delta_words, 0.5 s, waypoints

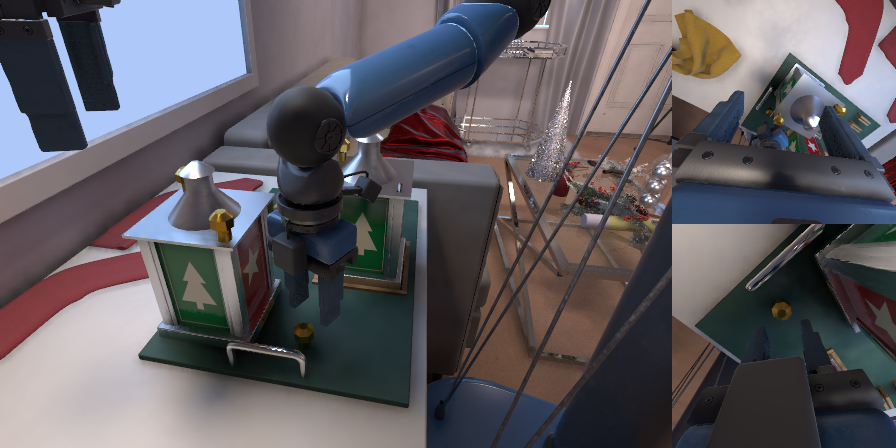R -29 331 361, 0 100 0, -78 0 62, 42. L -210 82 318, -3 100 2, -23 -3 97, 94. Base. Camera 1179, 0 51 86, 100 0 0

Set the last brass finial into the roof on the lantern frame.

R left 12 down 30 near 13 tipaway 0 L right 0 B500500500
